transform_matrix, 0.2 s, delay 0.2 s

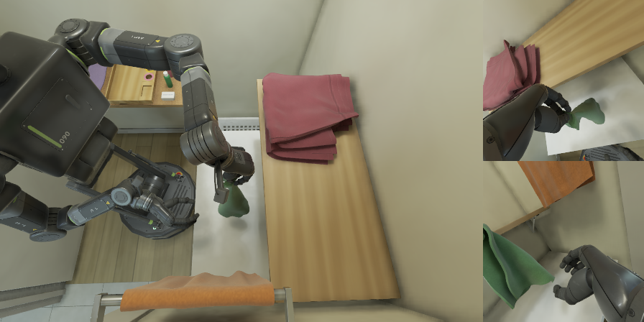R 434 -87 207, 74 52 -42, 60 -79 9, 36, tips 15 21 124, 21 73 125, 4 72 125, -13 72 122, -28 75 110. L 548 2 383, -22 -14 -97, -82 -51 26, 0, tips 15 -44 123, 26 -57 125, 5 -46 121, -10 -43 56, -22 -42 51. Base. Camera 617 -182 987, -10 38 -92, 95 31 3
right matrix: 0.290 0.604 0.743 0.434 0.318 -0.793 0.520 -0.087 0.903 0.085 -0.422 0.207; gripper: 0.036; thumb: 0.015 0.021 0.124; index: 0.021 0.073 0.125; middle: 0.004 0.072 0.125; ring: -0.013 0.072 0.122; little: -0.028 0.075 0.110
left matrix: 0.525 -0.821 -0.223 0.548 -0.851 -0.507 -0.137 0.002 -0.001 0.262 -0.965 0.383; gripper: 0.000; thumb: 0.015 -0.044 0.123; index: 0.026 -0.057 0.125; middle: 0.005 -0.046 0.121; ring: -0.010 -0.043 0.056; little: -0.022 -0.042 0.051
base: 0.000 0.000 0.000

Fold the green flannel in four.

right matrix: 0.315 0.541 0.780 0.448 0.287 -0.838 0.465 -0.073 0.905 0.078 -0.419 0.223; gripper: 0.014; thumb: 0.016 0.042 0.120; index: 0.021 0.061 0.123; middle: 0.004 0.064 0.123; ring: -0.013 0.070 0.122; little: -0.028 0.071 0.110
left matrix: 0.576 -0.789 -0.216 0.549 -0.818 -0.556 -0.150 -0.003 -0.002 0.263 -0.965 0.384; thumb: 0.018 -0.063 0.113; index: 0.021 -0.043 0.120; middle: 0.005 -0.044 0.120; ring: -0.010 -0.044 0.056; little: -0.021 -0.042 0.051
